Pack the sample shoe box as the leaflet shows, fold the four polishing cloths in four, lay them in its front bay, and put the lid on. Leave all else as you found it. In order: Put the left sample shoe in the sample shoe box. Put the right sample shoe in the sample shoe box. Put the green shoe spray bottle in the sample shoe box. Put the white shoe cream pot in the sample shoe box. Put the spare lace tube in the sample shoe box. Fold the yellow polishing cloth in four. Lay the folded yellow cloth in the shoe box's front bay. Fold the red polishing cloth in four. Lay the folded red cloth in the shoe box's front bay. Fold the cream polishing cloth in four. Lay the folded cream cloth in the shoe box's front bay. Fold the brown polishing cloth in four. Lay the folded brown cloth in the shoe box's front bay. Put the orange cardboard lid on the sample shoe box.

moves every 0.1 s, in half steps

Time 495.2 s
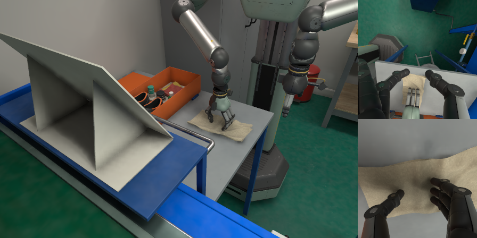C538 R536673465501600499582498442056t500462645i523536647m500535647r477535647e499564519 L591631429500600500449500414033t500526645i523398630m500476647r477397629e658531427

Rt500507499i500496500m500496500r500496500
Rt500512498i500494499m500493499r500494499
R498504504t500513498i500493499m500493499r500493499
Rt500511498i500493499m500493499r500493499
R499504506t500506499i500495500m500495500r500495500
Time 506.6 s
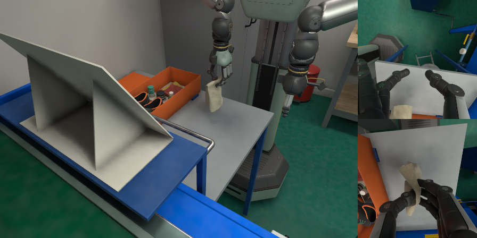C538 R535628479500600500582500442001t500492643i523505645m500511647r477505645e488525527 L591631429500600500449501414033t500526645i523398630m500476647r477397629e658531427

hold
hold
hold
hold
hold
hold
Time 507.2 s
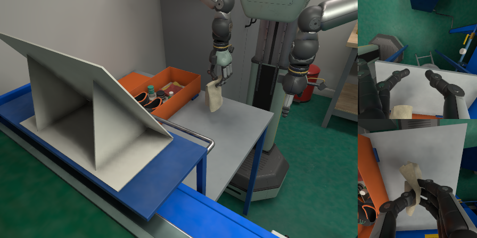C538 R535628479500600500582500442001t500492643i523505645m500511647r477505645e488525527 L591631429500600500449501414033t500526645i523398630m500476647r477397629e658531427

hold
hold
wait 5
R497494510
R493488517m500495498
R488480523t500504499
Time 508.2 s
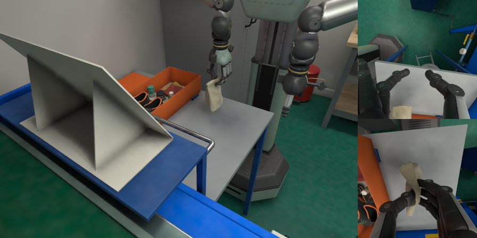C538 R534627481500600500582500442002t500492643i523505645m500511647r477505645e487524528 L591631428500600500449501414033t500526645i523398630m500476647r477397629e658531427

R483474527r500500501
R481470533
R481468537m500495499e485466533
R478470538e488454536
R479474536e488466536
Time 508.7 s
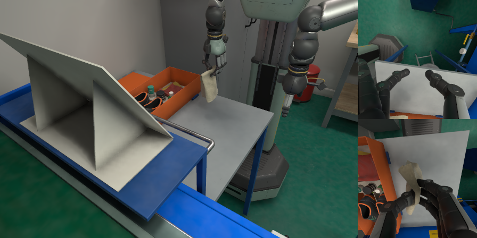C538 R529620489500600500581500442002t500492644i523505645m500511647r477505646e482516537 L591631429500600500449501414033t500526645i523398630m500476647r477397629e658531427

R479478536m500494498e482482538
R476480537e482488538
R475486539
R473492538
R473494538
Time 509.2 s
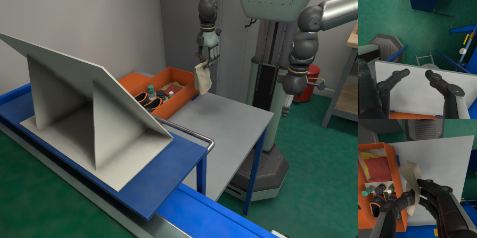C538 R522616499500600500582500442002t500492644i523505645m500511647r477505646e477513549 L591631429500600500449501414033t500526645i523398630m500476647r477397629e658531427

R475496539
R475500539
R472500540
R472498542
R472498542
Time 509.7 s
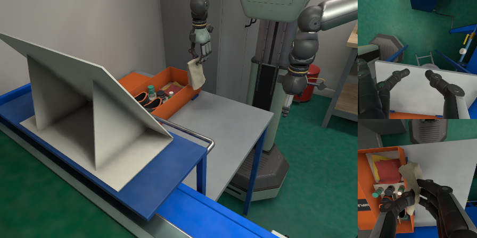C538 R515615509500600500582500442002t500492644i523505645m500511647r477505646e472515562 L591631429500600500449501414033t500526645i523398630m500476647r477397629e658531427

R472500542e488502548
R470500541e490502549
R471498539e491506552
R471498539e491512552
R472498537e494508551
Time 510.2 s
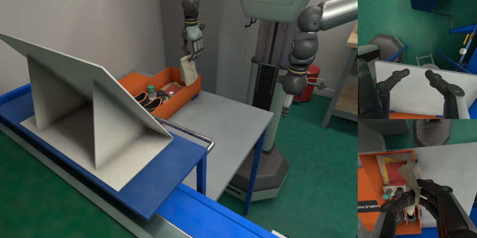C538 R506615520500600500581500442002t500492644i523505645m500511647r477505646e469516577 L591631429501600500449501414033t500526645i523398630m500476647r477397629e658531427

R470500536
R468500535
R467498533
R469502529503502504500
R469506529503502506500
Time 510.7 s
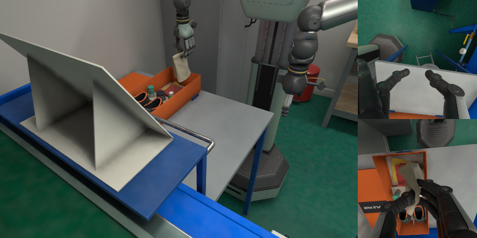C538 R497616529499600501581501442002t500492644i523505645m500511647r477505646e468520591 L591631429501600500449501414033t500526645i523398630m500476647r477397629e658531427

R470512527505500507500
R470516527505500507500
R470522527505500507500
R468524526505500507500
R470526527505500507500e498508508
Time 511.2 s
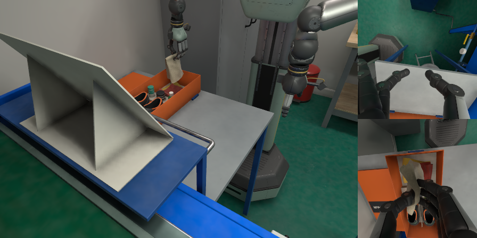C538 R488621536493600505581509442002t500492644i523505645m500511647r477505646e468524595 L591631429501600500449501414033t500526645i523398630m500476647r477397629e658531427

R471528525503500506500e500508504
R472528524504500509500
R473530522506500510500
R473530522508500511500
R473530522507500513500
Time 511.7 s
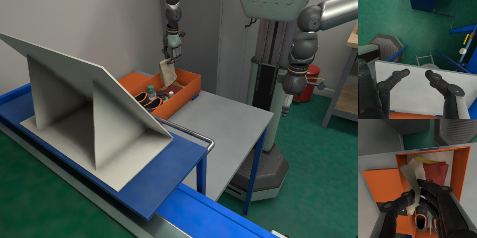C538 R480629542485598511580518443002t500491644i523505645m500511647r477505646e468526596 L591631429501600500449501414033t500526645i523398630m500476647r477397629e658531427

R476532519507500513500
R484536514509500514500
R497538505508500511500
R510538494506500510500
R526530484
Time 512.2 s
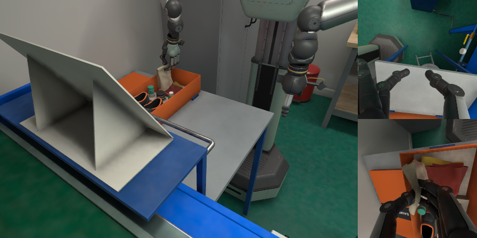C538 R476640545475595518577531444002t500491644i523505645m500510647r477505646e466530585 L591631429501600500449500414033t500526645i523398630m500476647r477397629e658530427

R536520478
R537518476499500497500
R534522477496500495500
R530524482494500495500
R525524486495500493500
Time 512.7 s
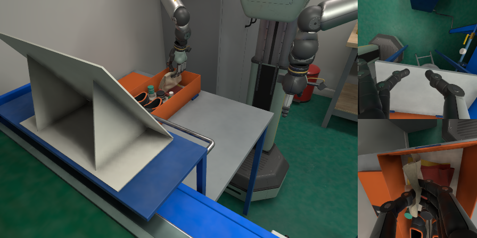C538 R485646538477596516578528444002t500491644i523505645m500510647r477505646e467533574 L591631429501600500449501414033t500526645i523398630m500476647r477397629e658530427

R517518489497500494500
R513512493497500496500
R508506497
R504502500
hold
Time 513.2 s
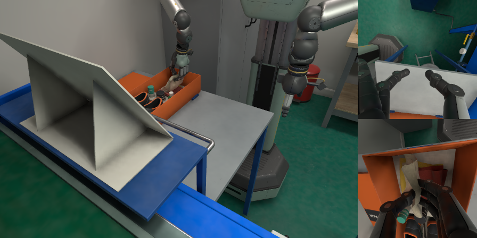C538 R488650536480597514579525443002t500491644i523505645m500510647r477505646e467536572 L591631429501600500449501414033t500526645i523398630m500476647r477397629e658530427

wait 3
R503502499498498499500
R506506497497498496500
R507510495496500495500
R509512491496500495500
R512516490497500494500
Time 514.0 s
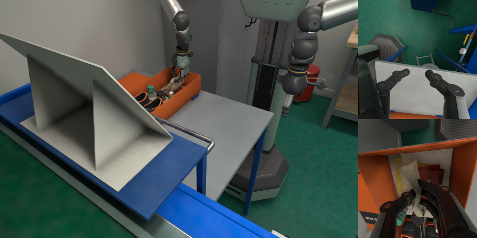C538 R489652535483598512580521443002t500491644i523505645m500510647r477505646e466537573 L591631429501600500449501414033t500526645i523398630m500476647r477397629e658530427

R512520490495500493500e497520510
R511520492493500492500e500524518
R511520492494498490500e500524518
R511520492492498489500e499522524
R508520493490500488500e500522530
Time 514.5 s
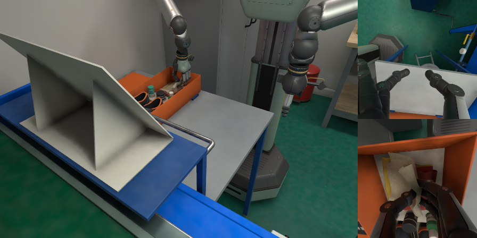C538 R492658532491599506581511443002t500491644i523505645m500510647r477505646e466543578 L591631429500600500449500414033t500526645i523398630m500476647r477397629e658531427

R506520497490500488500e501522532
R505518496492500489500e502522526
R503514495493500492500
R504508497494500495500
R503502499
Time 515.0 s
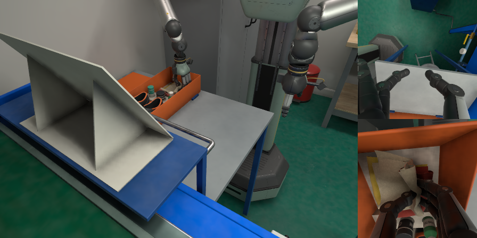C538 R493663530500600500582500442002t500492644i523505645m500511647r477505646e466547585 L591631429501600500449501414033t500526645i523398630m500476647r477397629e658531427

R502500501
hold
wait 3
R504500502
R504500500
hold
